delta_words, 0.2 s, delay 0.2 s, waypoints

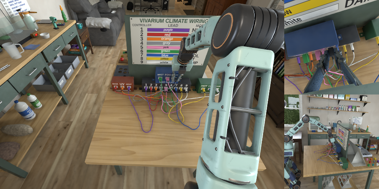R 208 520 678, 1 93 38, 100 0 -4, 17. Base. Camera 669, 0 70 72, 100 0 0

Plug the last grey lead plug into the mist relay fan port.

R down 1 near 1 tipaway 0 open 5 B499500500
